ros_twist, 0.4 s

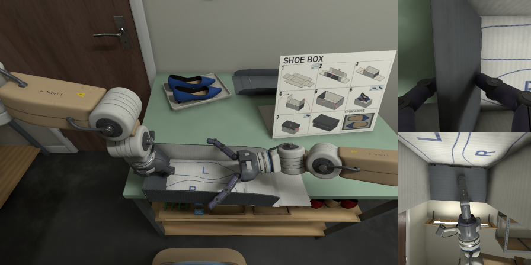R 356 -18 888, 1 96 -28, -100 0 -2, 126, tips 0 -101 126, 0 103 128. L 363 132 841, 18 -5 -98, -1 -100 4, 30, tips 0 20 143, 0 -27 144. Base. Head 0 50. Camera 97 1 1369, 64 0 -77, 0 -100 0

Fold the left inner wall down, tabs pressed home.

right_twist: {linear: {x: 0.000, y: 0.000, z: 0.000}, angular: {x: 0.00, y: 0.00, z: 0.00}}
right_gripper: {position: 0.126}
right_thumb: {thumb_x: 0.000, thumb_y: 0.000, thumb_z: 0.000}
right_index: {index_x: 0.000, index_y: -0.005, index_z: 0.004}
left_twist: {linear: {x: 0.000, y: 0.009, z: -0.007}, angular: {x: 0.11, y: 0.01, z: 0.00}}
left_gripper: {position: 0.016}
left_thumb: {thumb_x: 0.000, thumb_y: 0.025, thumb_z: 0.010}
left_index: {index_x: 0.000, index_y: -0.028, index_z: 0.012}
cmd_vel: {linear: {x: 0.000, y: 0.000}, angular: {z: 0.000}}
head: {pan: 0.00, tilt: 0.00}
